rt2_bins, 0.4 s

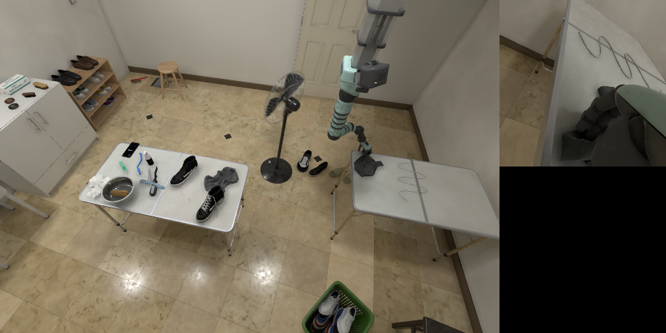R -183 348 28, 0 0 -100, 35 94 0, 53, tips 15 13 124, 24 81 125, 5 80 125, -11 40 66, -27 37 59. Base. Camera 1332 -313 1563, -58 -13 -80, -24 97 1

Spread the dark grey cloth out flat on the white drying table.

0 130 128 156 128 128 128 114 128 128 128 128 128 128 128 128 128 128 128 128 128 128 128 128 128 128
